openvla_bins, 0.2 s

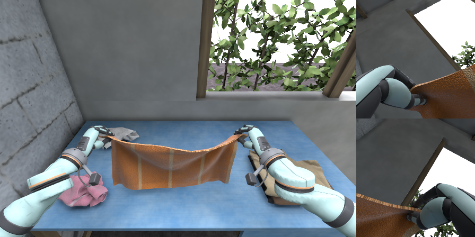R 196 57 559, -34 2 94, 0 -100 3, 0, tips 14 37 103, 17 46 105, 1 45 105. L -222 57 559, 34 2 94, 0 100 -2, 0, tips 13 -33 105, 18 -42 106, 2 -44 107. Base. Head 0 32. Camera 1490, 0 -83 -56

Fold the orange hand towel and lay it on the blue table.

128 128 128 128 128 128 0 128 128 128 128 128 128 128 128 128 128 128 128 128 128 128 0 128 128 128 128 128 128 128 128 128 128 128 128 128 128
